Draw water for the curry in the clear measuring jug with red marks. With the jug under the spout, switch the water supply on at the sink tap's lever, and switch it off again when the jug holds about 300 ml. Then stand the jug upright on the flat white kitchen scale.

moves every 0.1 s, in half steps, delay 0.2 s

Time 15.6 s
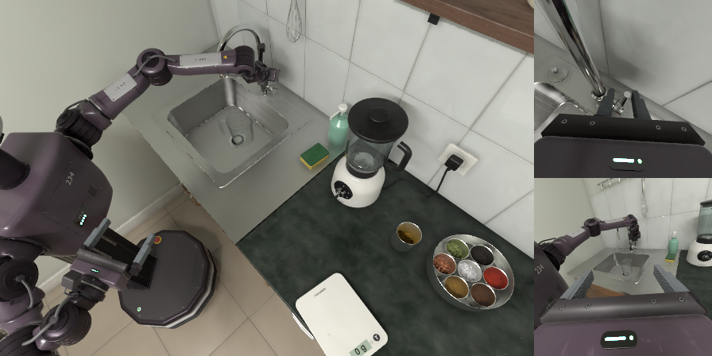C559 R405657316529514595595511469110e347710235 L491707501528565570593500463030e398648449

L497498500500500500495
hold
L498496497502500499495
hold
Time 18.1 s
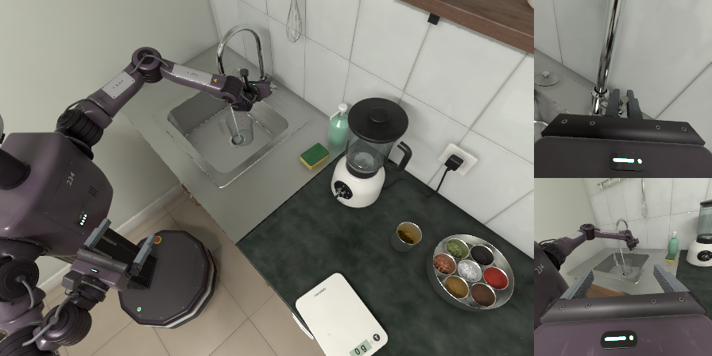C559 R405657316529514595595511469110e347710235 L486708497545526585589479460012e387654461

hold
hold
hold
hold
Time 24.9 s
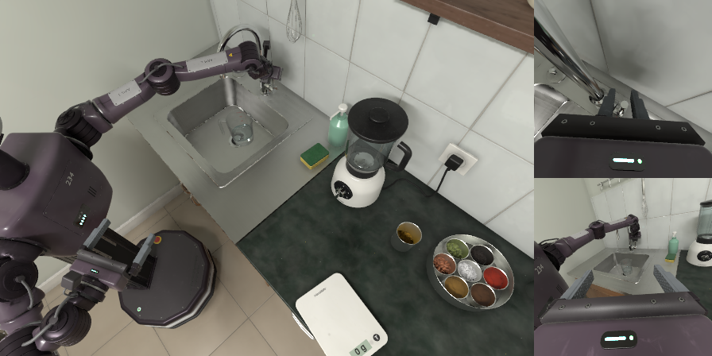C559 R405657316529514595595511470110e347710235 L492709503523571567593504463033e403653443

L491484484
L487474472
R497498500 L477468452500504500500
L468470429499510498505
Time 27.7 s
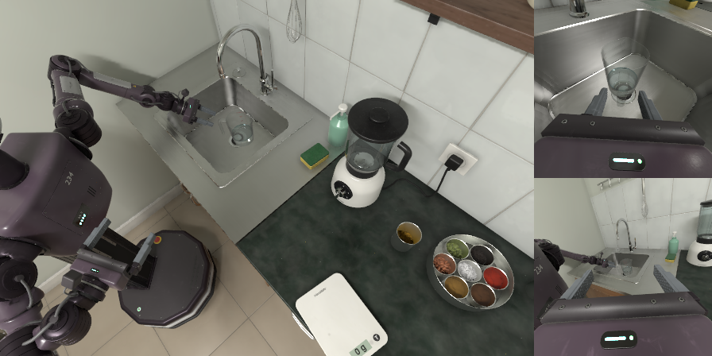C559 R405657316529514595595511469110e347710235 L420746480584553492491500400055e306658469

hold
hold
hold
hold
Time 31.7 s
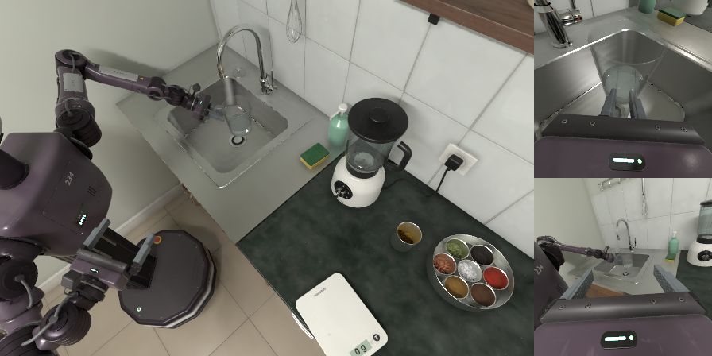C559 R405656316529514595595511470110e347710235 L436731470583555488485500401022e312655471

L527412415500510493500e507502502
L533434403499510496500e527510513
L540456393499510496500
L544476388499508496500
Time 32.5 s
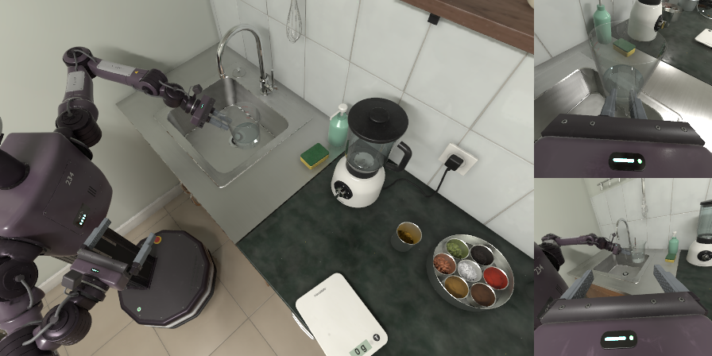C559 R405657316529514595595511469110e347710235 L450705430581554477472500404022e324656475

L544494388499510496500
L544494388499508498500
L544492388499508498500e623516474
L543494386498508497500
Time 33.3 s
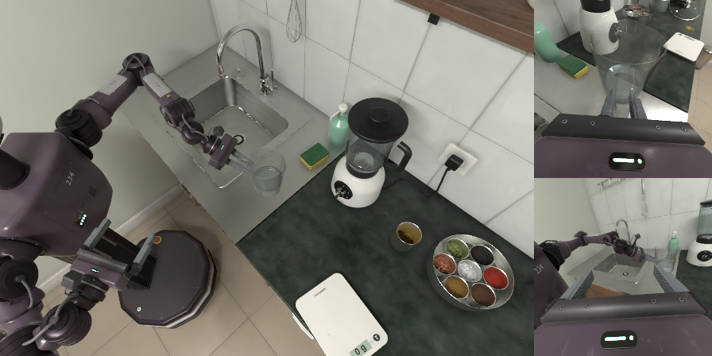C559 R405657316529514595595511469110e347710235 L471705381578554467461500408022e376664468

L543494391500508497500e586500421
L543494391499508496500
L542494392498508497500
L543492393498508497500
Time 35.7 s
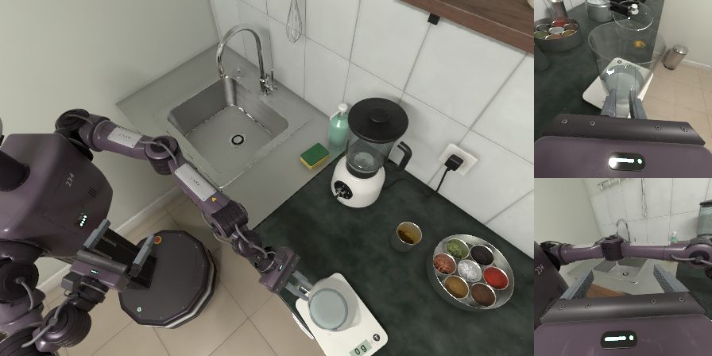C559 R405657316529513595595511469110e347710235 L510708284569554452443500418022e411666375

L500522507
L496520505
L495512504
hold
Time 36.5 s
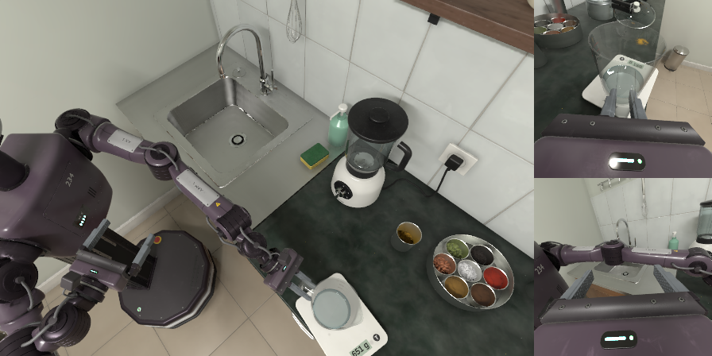C559 R405657316529513595595511470110e347710235 L512715285570552452443500418022e410670373

hold
hold
L495502506501500502500
hold
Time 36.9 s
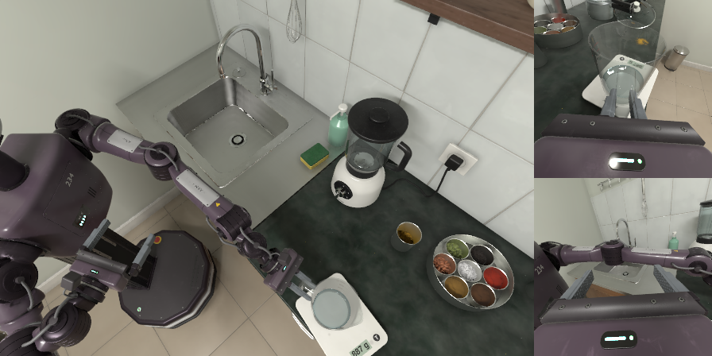C559 R405657316529513595595511470110e347710235 L512715285570552452443500418026e409670373

L495496504
hold
L490494507
L482488513
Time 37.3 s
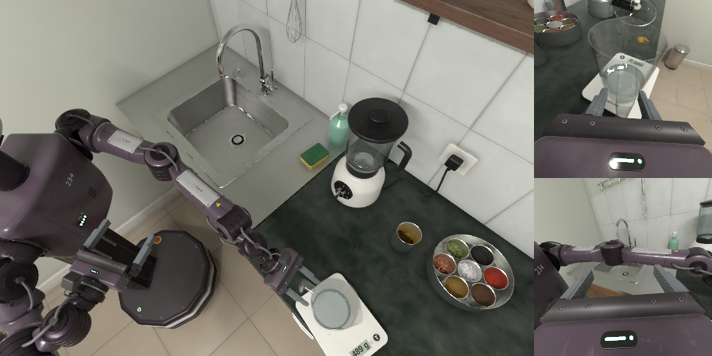C559 R405657316529513595595511470110e347710235 L512715285570553452443500418055e409670372

L471478521
L457468532
L443458540
L435452543
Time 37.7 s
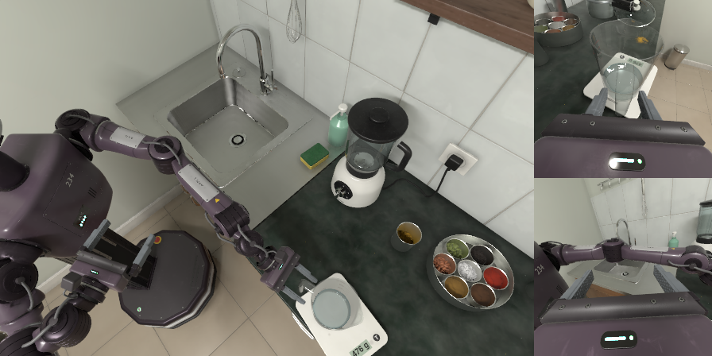C559 R405657316529513595595511470110e347710235 L509713287570553452443500418055e412669380

L435450543
L440456540
L451462534
L465474523
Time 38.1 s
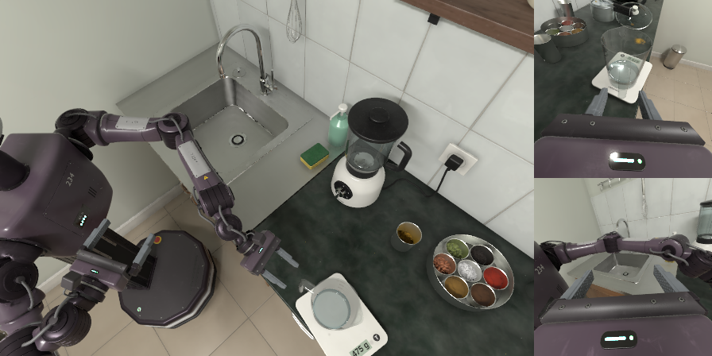C559 R405657316529513595595511470110e347710235 L496703296570553452444500417055e416666400

L479484515
L490494507
L497496502
hold
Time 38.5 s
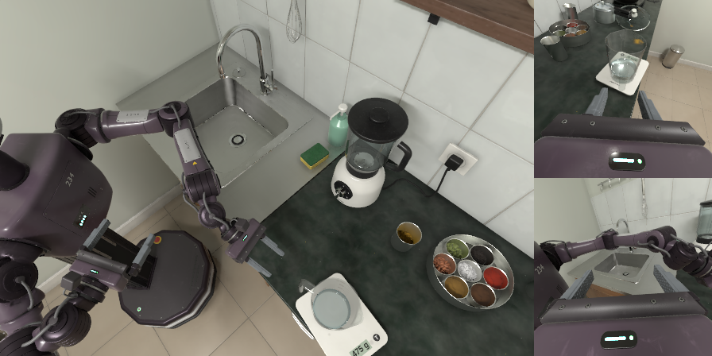C559 R405657316529513595595511470110e347710235 L488698302570553452443500418055e416665408

hold
hold
hold
L496498505
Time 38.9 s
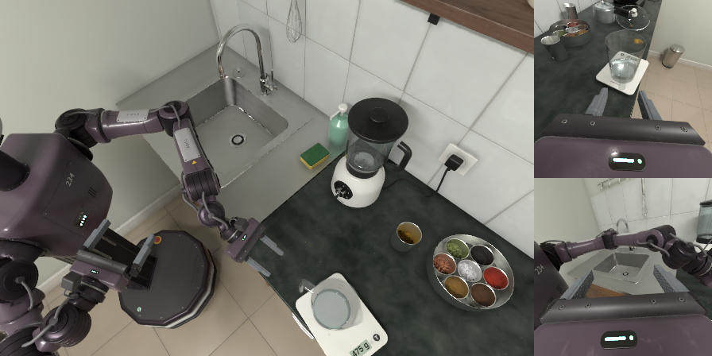C559 R405657316529513595595511470110e347710235 L488697302570553452443500418055e416664408

L495498506
L496498505
hold
hold
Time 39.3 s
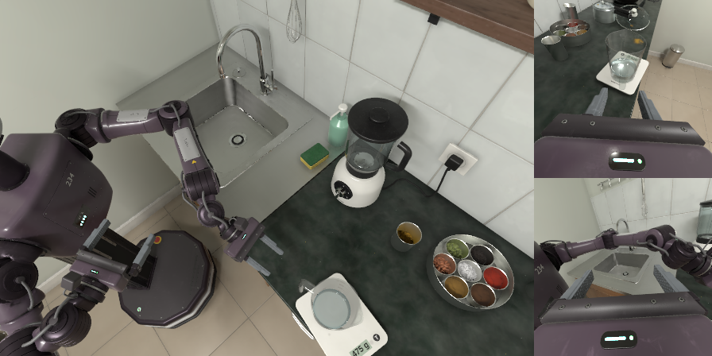C559 R405657316529513595595511470110e347710235 L488697302570553452443500418055e415664409

hold
hold
hold
hold
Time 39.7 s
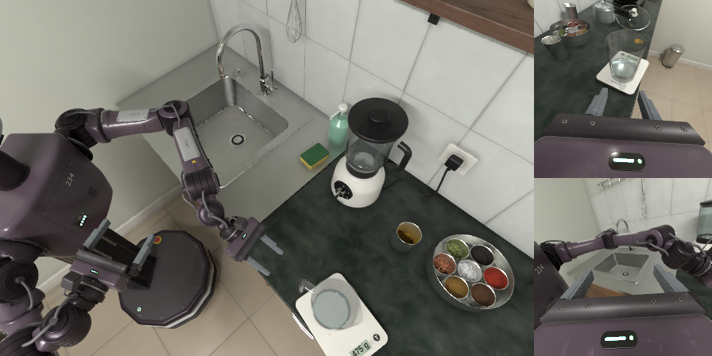C559 R405657316529513595595511470110e347710235 L488697302570553452443500418055e415665409

hold
hold
hold
hold
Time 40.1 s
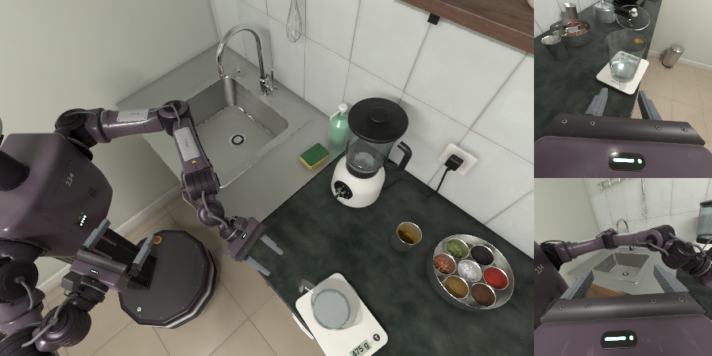C559 R405657316529513595595511470110e347710235 L488697302570553452443500418055e415665409

hold
hold
hold
hold
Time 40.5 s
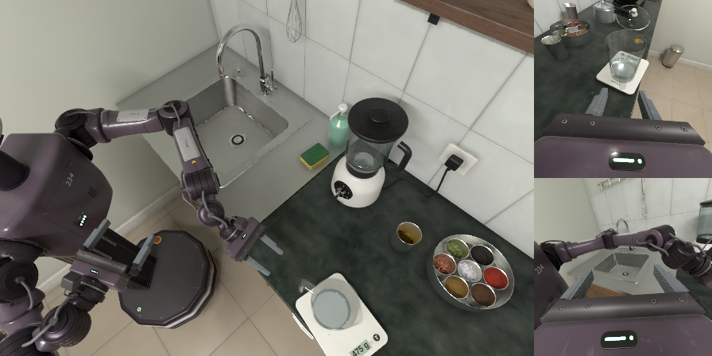C559 R405657316529513595595511470110e347710235 L488697302570553452443500418055e415665409

hold
hold
hold
hold
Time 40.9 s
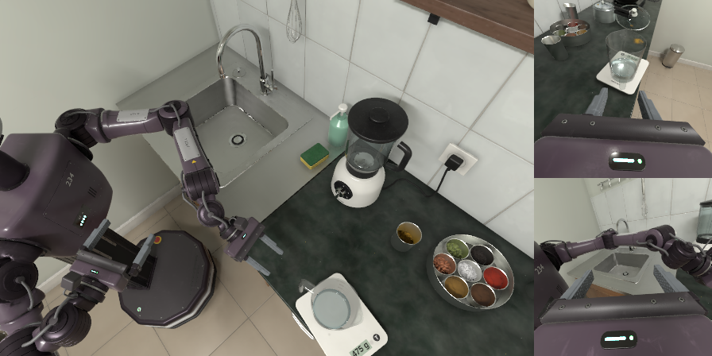C559 R405657316529513595595511470110e347710235 L488697302570553452443500418055e415665409

done
